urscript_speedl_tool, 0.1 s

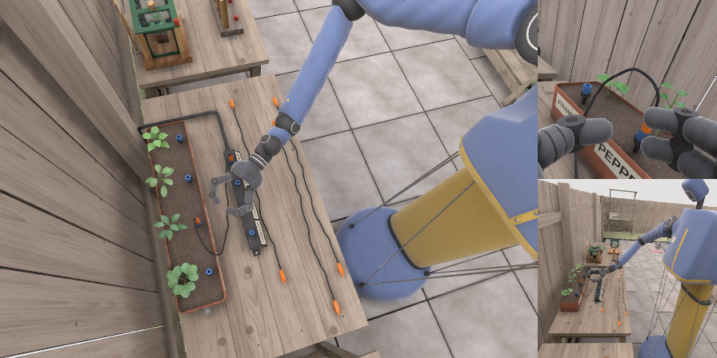R -103 983 293, -59 16 -79, -80 -27 54, 27, tips 0 -25 158, 15 24 160, -15 24 160. Base. Camera 1170, 5 93 37, 100 -5 0

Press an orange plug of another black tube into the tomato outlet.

speedl(in_tool([0.057, -0.081, -0.014, 0.66, -0.37, -1.27]), a=5)
rq_move(210)
set_thumb([0.000, 0.000, 0.000])
set_index([0.000, 0.000, 0.000])
set_middle([0.000, 0.000, 0.000])
set_base([0.000, 0.000, 0.00])
